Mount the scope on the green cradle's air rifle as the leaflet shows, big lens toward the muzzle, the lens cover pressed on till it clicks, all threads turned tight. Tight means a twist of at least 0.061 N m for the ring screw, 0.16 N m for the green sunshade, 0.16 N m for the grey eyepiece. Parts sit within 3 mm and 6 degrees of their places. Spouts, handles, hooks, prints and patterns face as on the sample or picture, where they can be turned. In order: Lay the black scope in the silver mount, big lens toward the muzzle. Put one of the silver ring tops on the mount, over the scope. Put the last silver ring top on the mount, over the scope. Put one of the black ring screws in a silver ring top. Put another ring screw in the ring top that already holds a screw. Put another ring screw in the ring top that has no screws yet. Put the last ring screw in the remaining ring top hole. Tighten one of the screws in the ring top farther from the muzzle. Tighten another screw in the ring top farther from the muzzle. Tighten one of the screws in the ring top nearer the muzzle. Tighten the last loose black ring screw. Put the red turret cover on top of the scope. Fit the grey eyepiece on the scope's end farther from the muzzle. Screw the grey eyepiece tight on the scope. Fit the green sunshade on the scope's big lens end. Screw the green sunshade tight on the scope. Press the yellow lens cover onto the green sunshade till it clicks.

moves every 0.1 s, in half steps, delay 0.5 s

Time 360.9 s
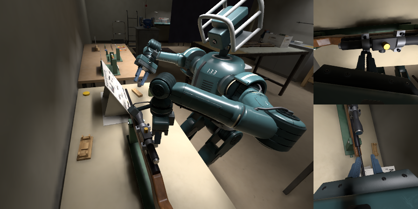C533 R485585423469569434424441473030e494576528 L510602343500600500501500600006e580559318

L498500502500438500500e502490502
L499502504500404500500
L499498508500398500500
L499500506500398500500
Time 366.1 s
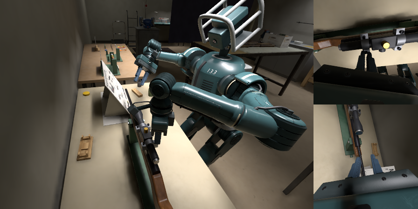C533 R485585423469569434424441473030e494576528 L510602343500600500520500598006e580559318

L497500505502412500487
L500500502502486500500
L502500498500562500500
L503500495498594500500
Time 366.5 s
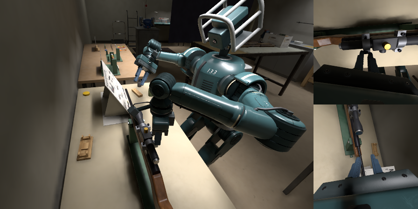C533 R485585423469569434424441473030e494576528 L510602343500600500478501598012e579558318

L501500494498600500500e500500500
L501500494500600498500
L499500494500586498510
L500500498500516500506
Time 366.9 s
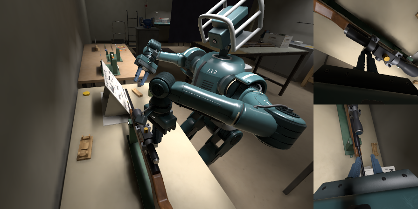C533 R485585423470569434424441473030e494576528 L509602344500600500448500586007e579558318

L500500502500440502500
L499502504500406500500
L499500506500400500500
L499498506500398500500e502490502
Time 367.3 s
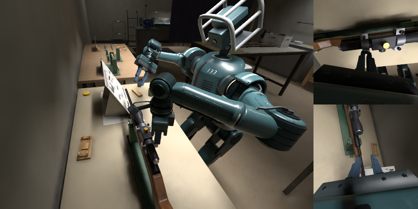C533 R485585423469569434424441473030e494576528 L510602343501600500520500598006e579559318

L497500505500412500488
L498500502500484500500
L501500496500560500500
L503500493500594500500e504504497
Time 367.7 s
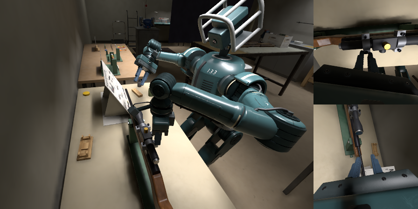C533 R485585423469569434424441473030e494576528 L510602343500600500478500598012e579558318

L501500494500592500500
L501500496500558500500
L500500498500520500500
hold
